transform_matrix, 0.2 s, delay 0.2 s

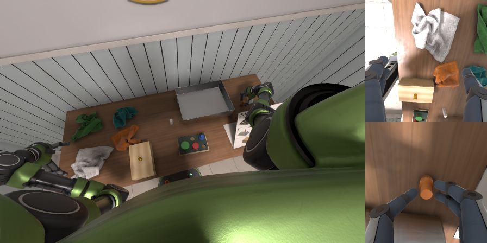R 506 -664 58, 1 0 -100, -99 -17 -1, 29, tips 0 -23 145, 12 22 146, -12 23 146. L 368 487 289, 0 0 -100, 100 -8 0, 126, tips 0 75 145, 12 -74 147, -12 -74 147. Base. Camera 92 -20 935, 41 -13 -90, -31 -95 0
right matrix: 0.172 -0.985 0.006 0.506 -0.985 -0.172 0.004 -0.664 -0.003 -0.007 -1.000 0.058; gripper: 0.029; thumb: 0.000 -0.023 0.145; index: 0.012 0.022 0.146; middle: -0.012 0.023 0.146
left matrix: 0.083 0.997 -0.003 0.368 0.997 -0.083 0.002 0.487 0.002 -0.004 -1.000 0.289; gripper: 0.126; thumb: 0.000 0.075 0.145; index: 0.012 -0.074 0.147; middle: -0.012 -0.074 0.147
base: 0.000 0.000 0.000

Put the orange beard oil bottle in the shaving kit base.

right matrix: 0.173 -0.985 0.006 0.506 -0.985 -0.173 0.002 -0.664 -0.001 -0.006 -1.000 0.058; gripper: 0.022; thumb: 0.000 -0.019 0.145; index: 0.012 0.018 0.146; middle: -0.012 0.020 0.146
left matrix: 0.083 0.997 -0.003 0.368 0.997 -0.083 0.000 0.487 0.000 -0.003 -1.000 0.289
